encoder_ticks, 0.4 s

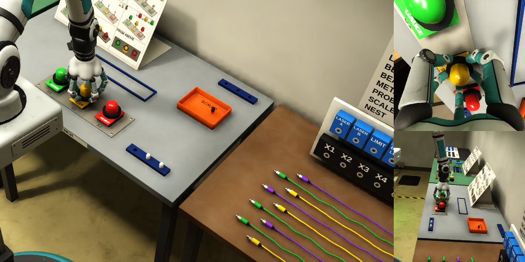R joints -23 55 110 -1 15 94, 482 177 40, 0 0 -100, 34 -94 0, 52, tips 0 -34 146, 32 -10 147, 20 27 146, -20 27 146, -31 -10 147. Torso joints 881. Base. Camera -356 -773 1214, 59 36 -72, 63 -77 13
1788,2668,3301,2039,2220,3116,52,0,-34,146,32,-10,147,20,27,146,-20,27,146,-31,-10,147,881,0,0,2048

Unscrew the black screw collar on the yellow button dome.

1789,2668,3301,2043,2219,2572,36,0,-23,141,13,-5,139,8,12,138,-8,12,139,-12,-2,138,882,0,0,2048
